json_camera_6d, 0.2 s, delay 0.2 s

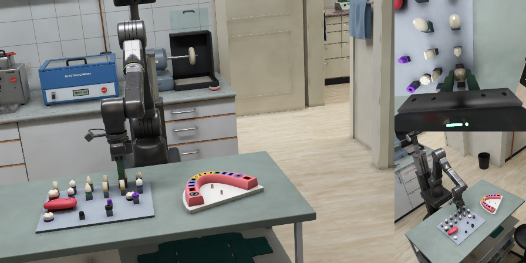R -247 144 1739, 8 95 30, -14 -29 95, 28. Base. Camera 1567, -8 -95 -30
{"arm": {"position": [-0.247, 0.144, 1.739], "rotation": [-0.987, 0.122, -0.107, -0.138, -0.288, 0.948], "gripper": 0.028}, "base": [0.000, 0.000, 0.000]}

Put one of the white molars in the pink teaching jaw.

{"arm": {"position": [-0.244, 0.094, 1.718], "rotation": [-0.957, 0.162, -0.241, -0.278, -0.268, 0.923], "gripper": 0.000}, "base": [0.000, 0.000, 0.000]}
